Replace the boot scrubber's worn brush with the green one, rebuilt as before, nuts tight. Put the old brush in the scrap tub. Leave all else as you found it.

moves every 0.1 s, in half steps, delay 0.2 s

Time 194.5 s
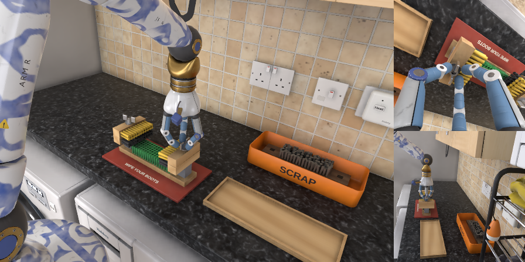C531 R496598401500600500418500558024t500474647i514508646m485509646e452498342

R475498498t500494500
R470500505t500502500
R472500517t500506501
R479500527t500506500
R493500533t500507500
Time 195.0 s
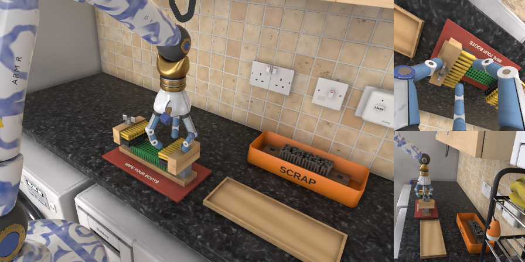C531 R489598402500600500418500557059t500458646i531518646m469518647e449497341

R505500535t500507499
R519500532t500506499
R530502524500498500500t500503500
R535500507
R537502494t500497501
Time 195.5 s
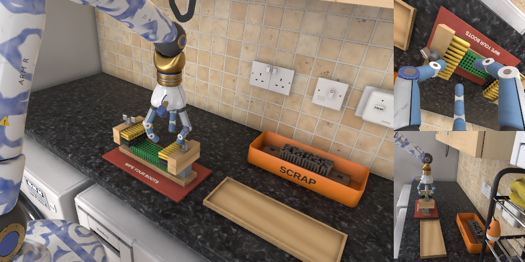C531 R490598410500600500418500558053t500469646i531518646m469518647e451501347

R529502481t500495501
R519500471t500494501
R507500465t500493501
R495500465t500494501
R481500471
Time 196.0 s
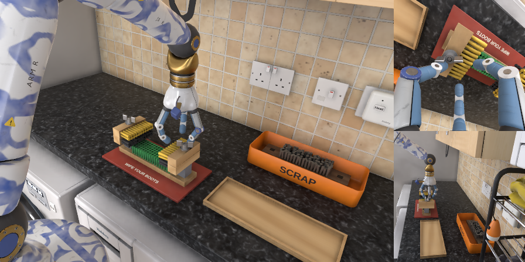C531 R496598406500600500418500557054t500467646i531518646m469518647e453500345

R470500482
R466500495
R468500508
R475500520t500502499
R483500531t500504499
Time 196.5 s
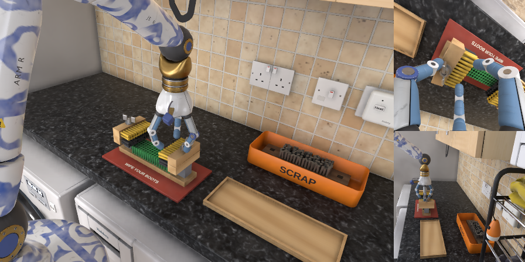C531 R490598401500600500418500557059t500460647i531518646m469518647e450497341

R496500535t500506499
R512500534t500506499
R526500531t500505499
R533502518t500503500
R535500501
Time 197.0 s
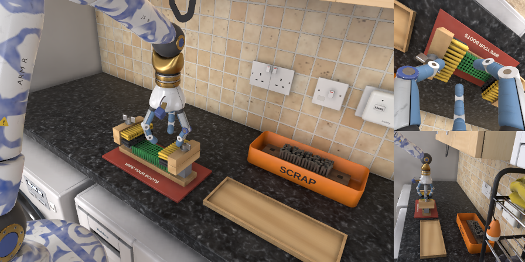C531 R488598408500600499418500558055t500465646i531518646m469518647e451500346

R535500490t500498501
R528502477t500495501
R517502469t500494501
R504500465t500493501
R490500468
